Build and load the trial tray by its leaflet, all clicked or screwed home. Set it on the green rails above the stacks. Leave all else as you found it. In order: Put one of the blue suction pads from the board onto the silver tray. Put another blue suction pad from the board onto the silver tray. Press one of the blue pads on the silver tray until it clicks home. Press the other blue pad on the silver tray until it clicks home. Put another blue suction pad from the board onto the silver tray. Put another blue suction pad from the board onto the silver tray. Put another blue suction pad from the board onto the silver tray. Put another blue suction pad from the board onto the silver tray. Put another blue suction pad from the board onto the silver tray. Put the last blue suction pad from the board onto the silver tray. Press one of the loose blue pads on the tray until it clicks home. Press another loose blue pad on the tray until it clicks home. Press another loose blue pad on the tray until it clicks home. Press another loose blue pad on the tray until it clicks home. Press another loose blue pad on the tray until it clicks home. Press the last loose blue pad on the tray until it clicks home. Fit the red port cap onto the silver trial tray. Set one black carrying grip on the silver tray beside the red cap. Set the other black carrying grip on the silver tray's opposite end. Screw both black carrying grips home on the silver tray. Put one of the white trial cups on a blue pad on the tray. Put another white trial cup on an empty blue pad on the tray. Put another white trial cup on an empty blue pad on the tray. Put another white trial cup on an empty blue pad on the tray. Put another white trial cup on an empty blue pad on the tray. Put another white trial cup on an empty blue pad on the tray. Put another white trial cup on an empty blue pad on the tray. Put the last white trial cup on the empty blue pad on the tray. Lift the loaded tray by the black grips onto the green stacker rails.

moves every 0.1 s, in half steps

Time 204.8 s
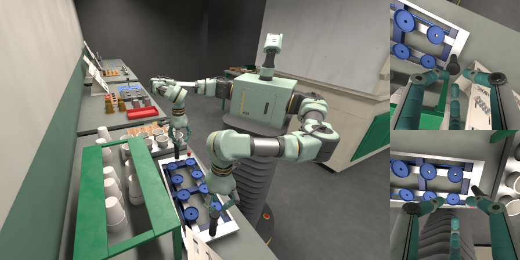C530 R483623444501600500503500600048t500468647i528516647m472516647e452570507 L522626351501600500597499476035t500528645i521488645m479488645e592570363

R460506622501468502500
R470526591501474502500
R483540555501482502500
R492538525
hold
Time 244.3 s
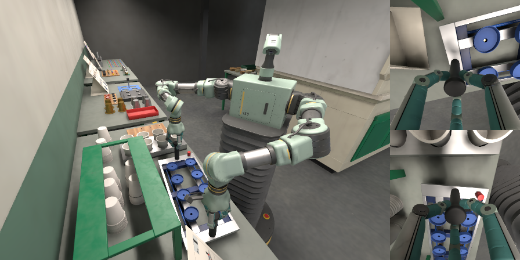C530 R478643462500600500598500483021t500483646i517508646m483509646e455581528 L521644351500600500444500583021t500517646i513488645m480495646e590568365

R506494498501602502500 L507494499500594500500t500472482i472524474m540511472
R506494498500558500500 Lt500472483i474527475m541509473
Ri466490478m528476477 Lt500473483i477529475m542506473
R506494501500508500500 Li478531475m542504473
Ri465492478m526475477
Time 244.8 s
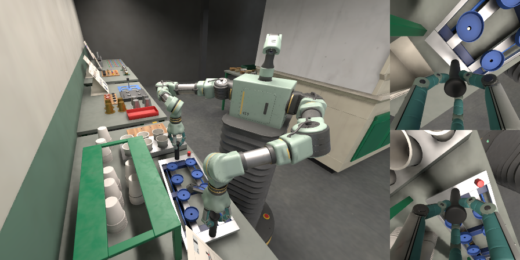C530 R478643462500600500581500442021t500483646i518506646m485511646e455582528 L521644351500600500482500598021t500517645i510485645m479498646e589567365

Lt499473483i479533475m543503473
Ri465493478m525474477 Lt499473484i479534475m543502474
Rt500513494i482494491m515488491 Lt499486493i485517488m525505487
Rt500501500i500499500m501500500 Lt500499500i499500500m500501500
Rt500499500i501500500m499501500 Lt500501500i501499500m499499500
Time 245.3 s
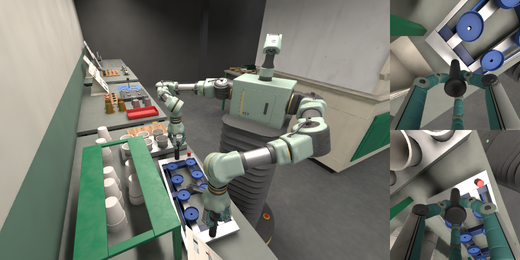C530 R478643462500600500581500441021t500482646i519506646m485511646e455582528 L521644351500600500481500598022t500517646i510485645m479498646e589567365

Rt500498500i502501500m498501500 Lt500502500i503499500m498498500
Rt500497499i502502499m497501499 Lt500502499i503499499m498497500
Rt500493499i506506500m493503500 Lt500507499i509498500m495493500
R503498500t500488499i507508500m490505500 Lt500512500i513498501m494490501
Ri506507501m491504500 Lt500512500i512499502m496490501
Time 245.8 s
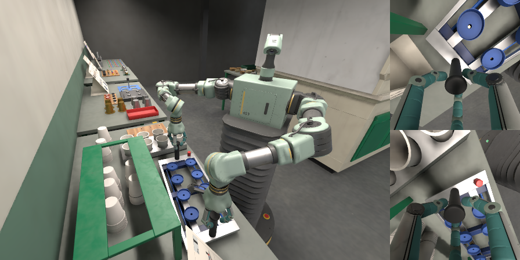C530 R479642461500600500581500441034t500475646i523510646m480513646e455582528 L522643350500600500482500598033t500525646i516483645m475494646e590567365

Rt500495500 Lt500506501i509501501m498493501
Ri501502500 Lt500501500m500496500
R503482500m499500500 L503484503t500498500
R503454500i500501500 L504456502m500498500
R497424503 L507424502t500499500m500499500
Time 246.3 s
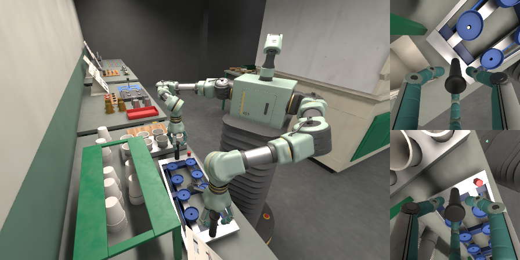C530 R478642461500600500581500441048t500468646i528515646m472516646e455581528 L522643351500600500482500598048t500532646i527484647m472485647e590566365

R483406508500504500500 L511402501
R460406517500510500500t500491500i508505500m492504500 L534406504
R429416529500514500500t500482500i515509500m485508500 L570430508e570458475
R404430537500516500500t500481500i516510500m484509500 L606460510e604468463
R390438542500518500500 L630482511e623482458
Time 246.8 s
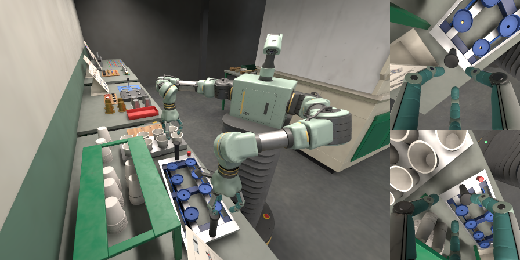C530 R471625464500600500578500437069t500456646i536521647m464521647e456575534 L527627351500600500482500598048t500532646i527484647m472484647e600555362

R384444544500518500500 L637492510
R381448547501518502500 L641498512
R380460548501518502500 L639500514
R377476548501518502500i501500500 L639502514
R375496549500520503500 L639502514
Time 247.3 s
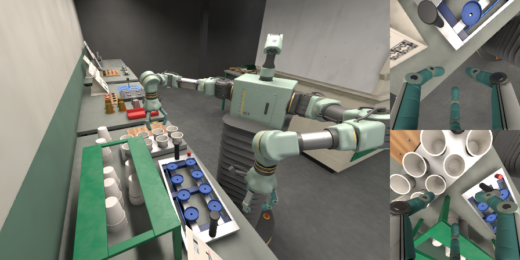C530 R444615474501600500569500427087t500448646i544526647m456526646e459572541 L557626354499600499482501598048t500532646i527484647m472484647e627552356

R377518548500520503500 L639502514
R380538545500518503500 L639502514
R384552544501518502500 L639502514
R386560543501518502500 L641502512
R387564542501518502500 L640502511
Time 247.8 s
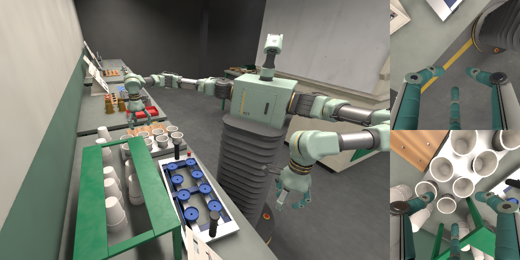C530 R420622483501600500558499419087t500448646i545526647m456526646e459573541 L585627356499600499482501598048t500532646i527484647m472484647e654553358

R390566542500518503500 L632502511
R392570541500518503500 L617502511
R410572534500516503500 L587502509
R436574523501514502500 L552500507
R466564512
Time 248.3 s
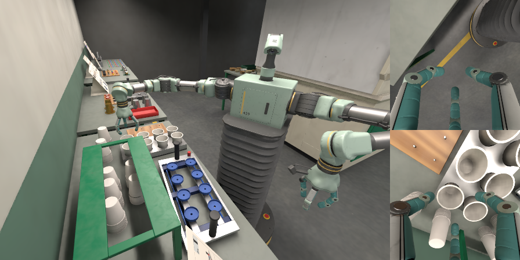C530 R401635490501600500549499413087t500448646i545526647m456526646e456577532 L605627358499600500482500598048t500532646i527484647m472484647e675556365

hold
R498518501500502503500
hold
hold
hold
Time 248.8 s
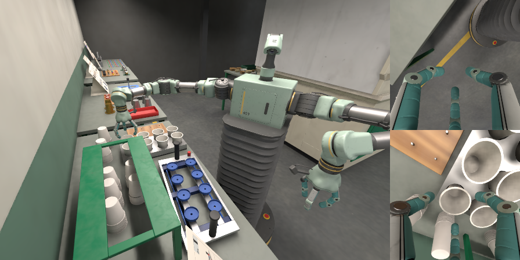C530 R397642491501600500546500411087t500448646i545526647m456526646e456579531 L606627358500600500482500598048t500532646i527484647m472484647e676556365

L503498500
hold
R502498499 L502498499
R502500499 L503500497
hold
R503498500
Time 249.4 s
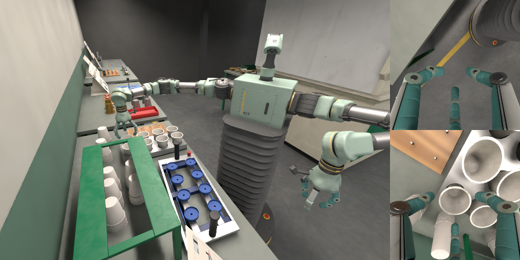C530 R397642491500600500546500411087t500448646i545526647m456526646e456579531 L606628358500600500482500598048t500532646i527484647m472484647e676556365

L503498500
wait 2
R502522499
R502546499501500502500
R502564499e497520484
R500562500t500504500i496498500m504498500e496518483
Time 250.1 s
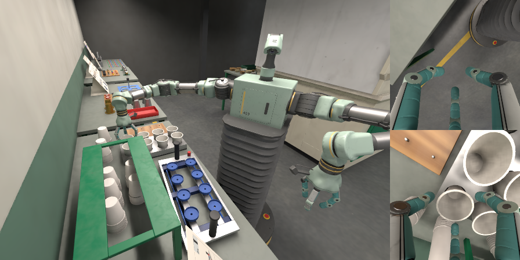C530 R397649491500600501546501411087t500448646i545526647m456526646e456581530 L606628358500600500482500598048t500532646i527484647m472484647e676556365

R501548502t500512500i490494500m511494500
R503532500t500512500i490494500
Rt500512500i490494500m510494500
R503504500t500501500i499499500m501499500
Rt500502500i497498500m503498500
hold
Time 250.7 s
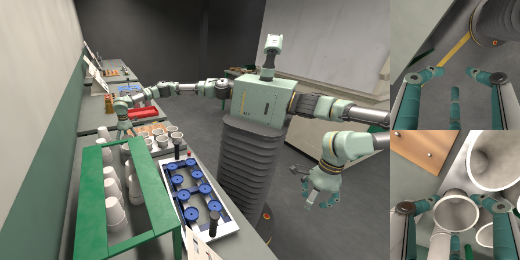C530 R397655491500600500546501411064t500460646i535520647m466520647e456583529 L606627358500600500482500598048t500532646i527484647m472484647e676557365

Ri496498499
Rm503498499
hold
Rt500502500
Ri498499500
hold
R503496503
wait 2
R504482502
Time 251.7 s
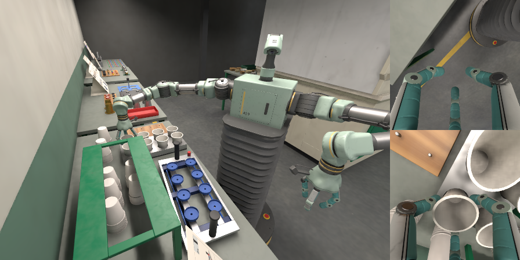C530 R397655491500600501546501411062t500460647i534520647m467519646e456583529 L606628358500600500482500598048t500532646i527484647m472484647e676557365

R504464502
R503432500
R507408499
R524386491
R546378486
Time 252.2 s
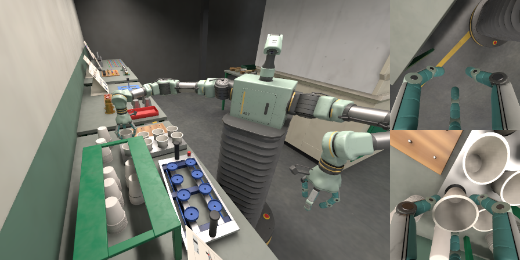C530 R398643491500600500546501411062t500461647i534520647m467519646e456579531 L606628358500600500482500598048t500532646i527484647m472484647e676557365

R572384475500498500500
R592396467
R609416456
R619434450499498498500
R624450444
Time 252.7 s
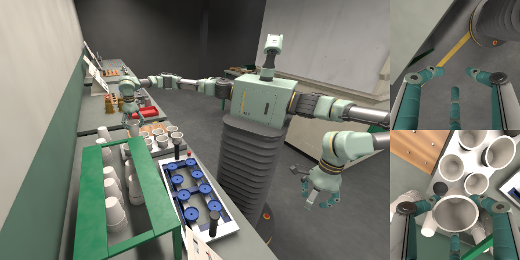C530 R412624485499600500547501412062t500461647i534520647m467519646e458573539 L607627358500600500482500598048t500532646i527484647m472484647e676557365

R628460438500498497500
R628468433502498499500
R626474427i498498499m502500500
R624482421
R621490418499498498500
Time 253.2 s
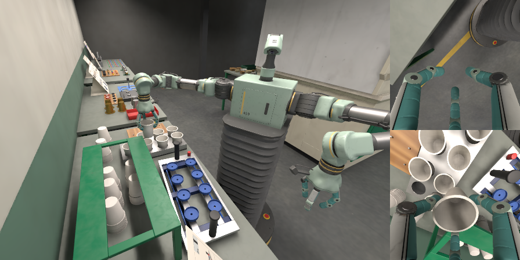C530 R439617470499600501548501412062t500461647i534519646m467519646e458573537 L607628358500600500482500598048t500532646i527484647m472484647e676557365

R617498413499496498500
R615502410e475508412
R608504405
R605504400
R601506396500498497500
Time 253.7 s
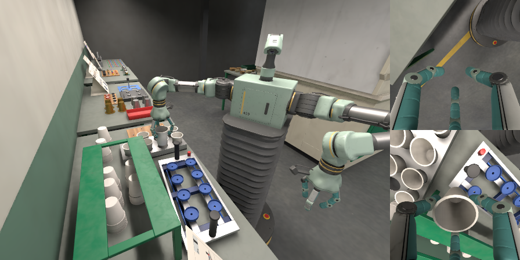C530 R462617452499600501550501413062t500461647i534519646m467520646e453574519 L607628358500600500482500598048t500532646i527484647m472484647e676556365

R597506394
R591506390499498498500
R586506387
R581506381499498498500t500502499i497500500m502498500
R576506377500498500500
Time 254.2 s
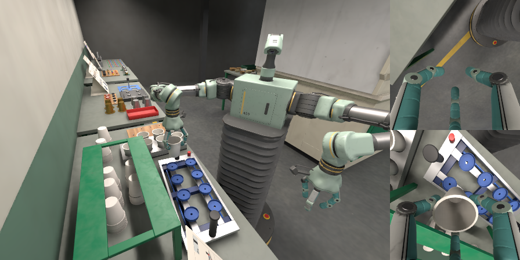C530 R480619429500600501551501414062t500461647i534519646m467520646e453578491 L607628358500600500482500598048t500532646i527484647m472484647e676556365

R570504374
R565506373498498501500
R558504371
R554506369497496500500
R548504369
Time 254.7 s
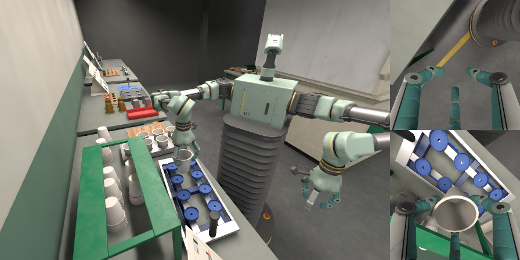C530 R493621403500600501552501414062t500461646i534520646m466519647e462578464 L607628357500600500482500598048t500532646i527484647m472484647e676556365

R546506366
R540506365
R536506366498498501500
R527504378i498498500
R522504397
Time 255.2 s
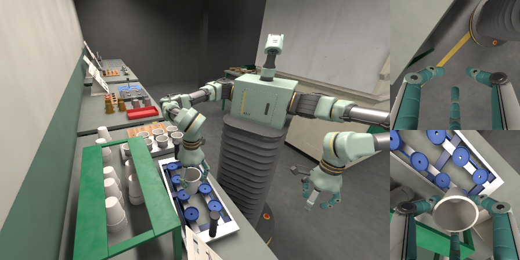C530 R501622375500600501553501415062t500461646i534520646m466519647e478576441 L607628357500600500482500598048t500532646i527484647m472484647e676556365

R513502433
hold
hold
hold
hold
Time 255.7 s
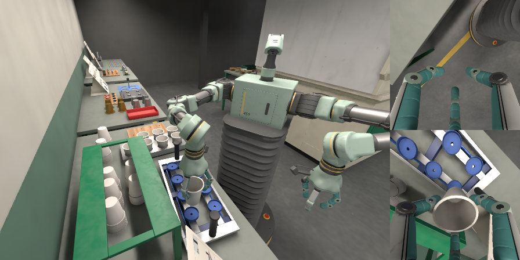C530 R502623367499600501553501415062t500461646i534520647m467519647e485574434 L607628357500600500482500598048t500532646i527484647m472484647e676556365

hold
hold
hold
R498498504
hold
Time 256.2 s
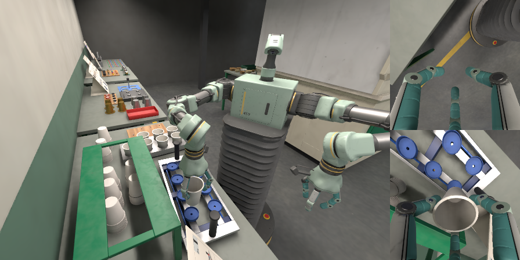C530 R502623367499600500553501415062t500461646i534519647m467519647e485575434 L607628357500600500482500598048t500532646i527484647m472484647e676556365

hold
R495528504
R494560502
R493586501m503500499
R494590502
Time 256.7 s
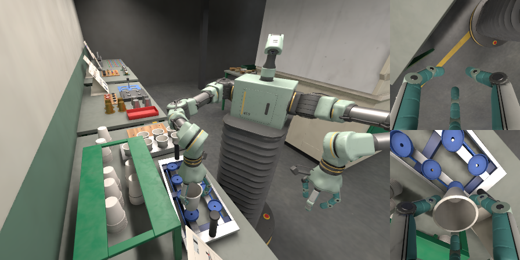C530 R501632366499600501553501415062t500461646i534519647m467519647e485579435 L607628357500600500482500598048t500532646i527484647m472484647e676556365

R497572503
R501552504e506524498
R501534504e506514495
R501526504
hold
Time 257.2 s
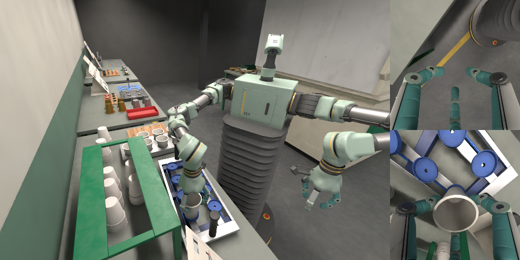C530 R501642366499600501553501416062t500461646i534519647m467520646e485586435 L607628357500600500482500598048t500532646i527484647m472484647e676557365

R500508503t500501500m501499500
Ri499500500
Rt500499500i501500500m499500500
Rt500498500i502501500m498501500
Rt500496500i504502500m497502500
Rt500495500i504503500m496503500
Rt500489500i510506500m490506500
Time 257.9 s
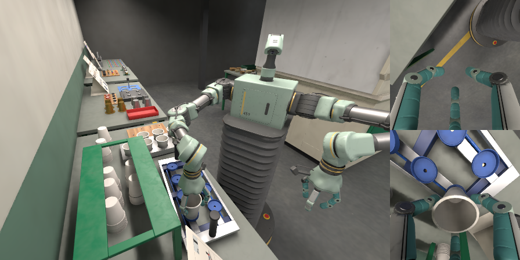C530 R501643366499600500553501415067t500458646i537521647m465521646e486586435 L607628357500600500482500598048t500532646i527484647m472484647e676557365

Ri508505500
Rm493503500
Rm496501500
hold
hold
hold
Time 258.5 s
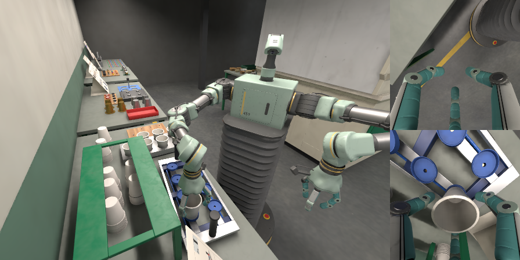C530 R501643366499600500553501415087t500448646i545526647m455526646e486586435 L607628357500600500482500598048t500532646i527484647m472484647e676557365

R498466504
R499432506
R493392511
R486374521
R466372540
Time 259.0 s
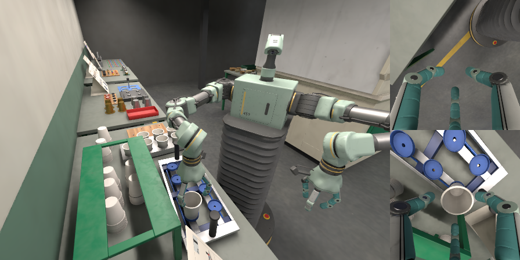C530 R500628368499600500553501416087t500448646i545526647m455526646e484578436 L607628357500600500482500598048t500532646i527484647m472484647e676557365

R448384563
R427406582
R416426596
R406450607
R403470612502502499500
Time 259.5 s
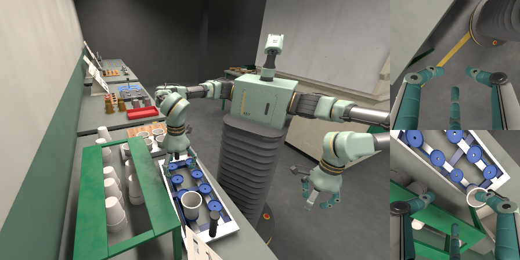C530 R485611384499600500553500415087t500448646i545526647m455526646e471566450 L607628357500600500482500598048t500532646i527484647m472484647e676556365

R401486613
R401494613
R401496613
R400496614
R400498614
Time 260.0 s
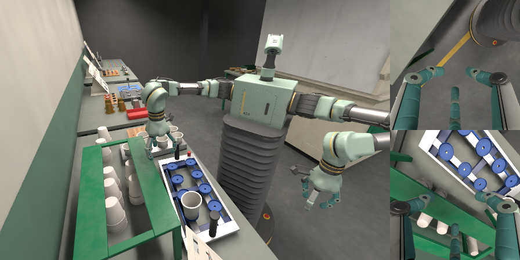C530 R465610406500600500553500415087t500448646i545526647m455526646e458565473 L607628357500600500482500598048t500532646i527484647m472484647e676557365

R401498613
R401498613
R401498613
R401498613500502500500
R401498613
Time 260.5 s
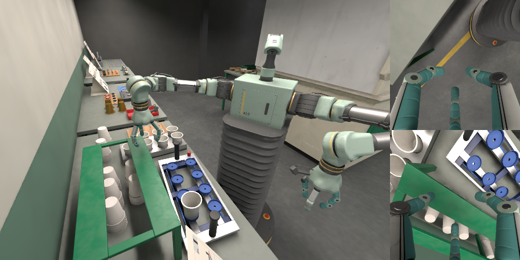C530 R445610429500600500552500415087t500448646i545526647m455526646e453565496 L607628358500600500482500598048t500532646i527484647m472484647e676557365

R401498613
R401498613
R403498612
R403500612
R404508611
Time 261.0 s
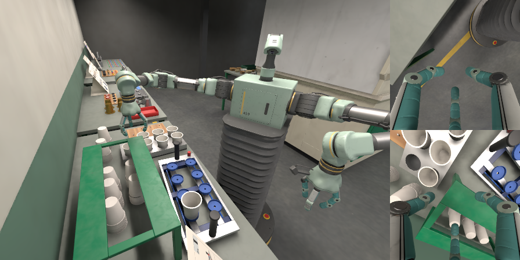C530 R426610449500600500552500415087t500448646i545526647m455526646e453565513 L607628358500600500482500598048t500532646i527484647m472484647e676557365

R406520607500502500500
R417550595
R432582581
R451612560
R467626542
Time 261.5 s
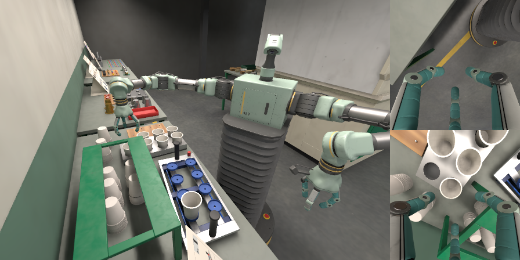C530 R409625468501600500551500414087t500448646i545526647m455526646e454569522 L606628358500600500482500598048t500532646i527484647m472484647e676557365

R482624525
R491608515
R498572507
hold
hold
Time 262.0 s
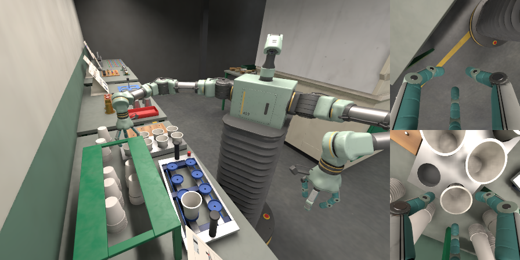C530 R407642470501600500551500414087t500448646i545526647m455526646e454577523 L606628358500600500482500598048t500532646i527484647m472484647e676557365

hold
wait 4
R504496499
hold
hold
hold
